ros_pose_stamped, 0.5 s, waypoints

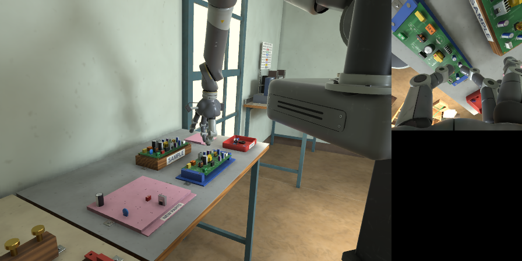R 654 130 103, 9 1 -100, 99 7 9, 13, tips 0 -19 175, 30 109 169, 0 18 178, -30 112 168. Base. Camera -321 455 419, 93 -26 -26, -27 -96 1
pose: {position: {x: 0.6545, y: 0.1302, z: 0.1026}, orientation: {x: 0.680, y: 0.732, z: 0.035, w: 0.027}}
gripper: {position: 0.0132}
thumb: {thumb_x: 0.0000, thumb_y: -0.0185, thumb_z: 0.1752}
index: {index_x: 0.0303, index_y: 0.1094, index_z: 0.1689}
middle: {middle_x: 0.0000, middle_y: 0.0180, middle_z: 0.1776}
ring: {ring_x: -0.0303, ring_y: 0.1116, ring_z: 0.1678}
base: {forward: 0.0000, left: 0.0000, turn_left: 0.000}

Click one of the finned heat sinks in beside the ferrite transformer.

pose: {position: {x: 0.5040, y: 0.2496, z: 0.1034}, orientation: {x: 0.824, y: 0.558, z: 0.056, w: 0.079}}
gripper: {position: 0.0147}
thumb: {thumb_x: 0.0000, thumb_y: -0.0196, thumb_z: 0.1759}
index: {index_x: 0.0303, index_y: 0.1245, index_z: 0.1576}
ring: {ring_x: -0.0303, ring_y: 0.1262, ring_z: 0.1556}
base: {forward: 0.0002, left: 0.0000, turn_left: 0.000}
